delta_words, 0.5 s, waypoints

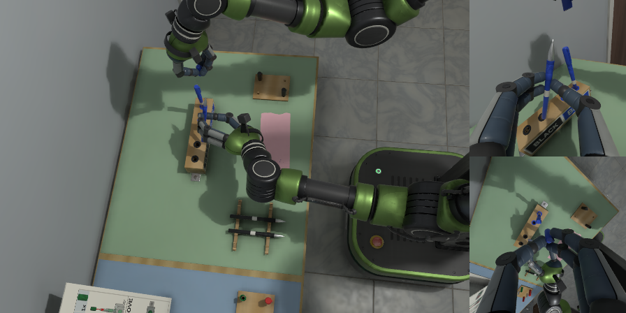R -162 904 540, 5 100 6, 84 -7 54, 0, tips 0 -10 145, 12 12 147, -12 4 145. L -159 1013 465, -80 13 59, 58 45 68, 4, tips 0 11 145, 12 -10 146, -12 -10 146. Base. Camera 1145, -8 94 34, 100 9 0

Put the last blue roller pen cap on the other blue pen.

R left 25 near 58 tipaway 0 close 1t500505498i500492497m500500500 L left 24 down 1 away 19 tipaway 27 ccw 11 tipright 8 close 4t500486494i500513495m500513494 B500500500
